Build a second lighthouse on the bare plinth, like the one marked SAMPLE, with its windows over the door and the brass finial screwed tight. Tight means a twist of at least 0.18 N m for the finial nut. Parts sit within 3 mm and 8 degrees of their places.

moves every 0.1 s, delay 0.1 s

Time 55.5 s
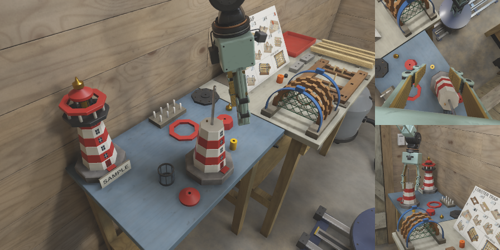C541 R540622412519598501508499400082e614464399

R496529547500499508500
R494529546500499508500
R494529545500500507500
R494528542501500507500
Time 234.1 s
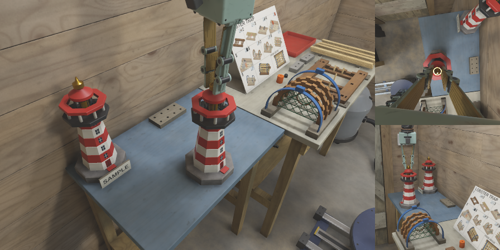C541 R518589395500600500451500587026e623452390

R500500501500514500500
R500500501501514500500
R501500501500514500500
R500500501500511500500
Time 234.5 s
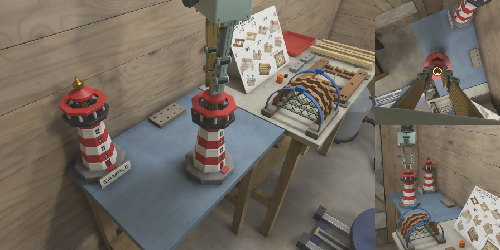C541 R518589395500600500470500595026e623451390

hold
hold
R501500501501500500500
hold
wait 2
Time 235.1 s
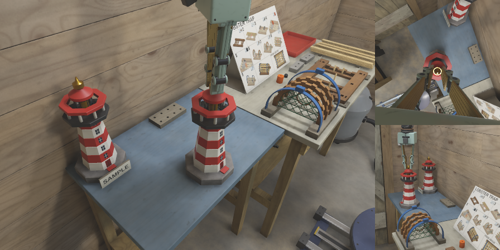C541 R518589395500600500477500597027e624451390

R500500500500500500500
hold
hold
hold
R500500500500500500510
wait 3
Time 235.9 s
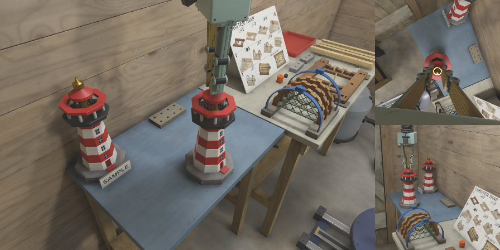C541 R518589395500600500478500598027e624451390

hold
hold
R500500500500494500500
R500500501500479500500
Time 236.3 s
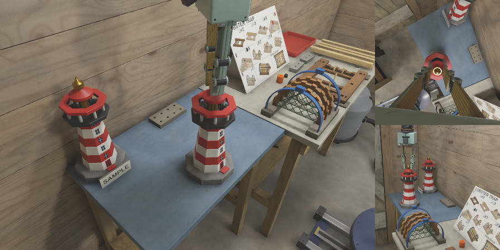C541 R518589395500600500478500598037e624451390

R500500501500465500500
R500500501500459500500
R501500500501458500500
R500500500501458500500
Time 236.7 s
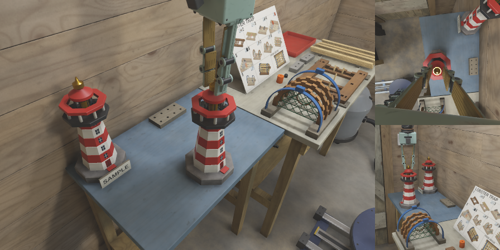C541 R518589395500600500440500580037e624451391

R500500499500458500500
R500500500500458499500
R501500500500458499500
R500500500500459500500
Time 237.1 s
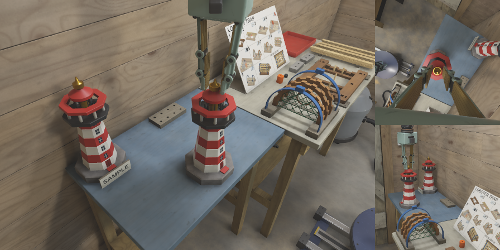C541 R518589395500600500405500532037e624451390

R500500500500459500500
R500500500500458500500
R500500500500458500500
R500500501500458500500
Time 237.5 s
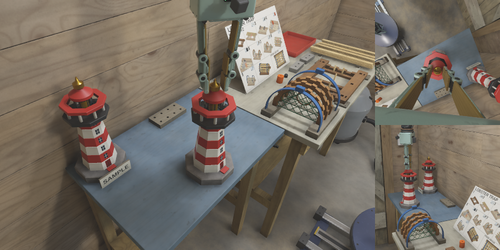C541 R518589395500600500404500472037e624451390

R500500500500458500500
R500500500500459500500
R500500500500458500500
R500500500500458500500
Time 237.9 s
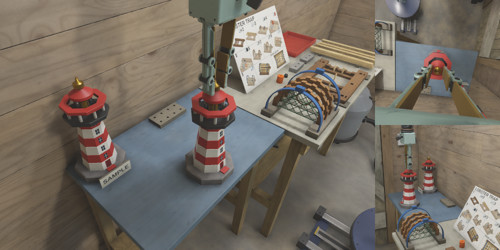C541 R518589395500600500436500423037e624451390

R500500500501458499500
R500500500501458499500
R500500500500458500500
R500500500500459500500
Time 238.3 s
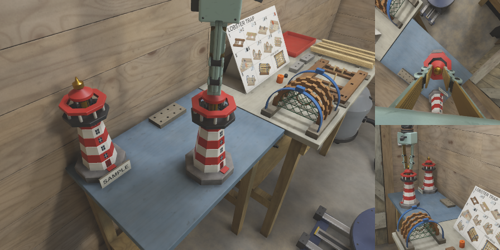C541 R518589395500600501492501400037e624451390

R500500500500458500500
R499500499500458500500
R500500500500458500500
R500500500500459500500
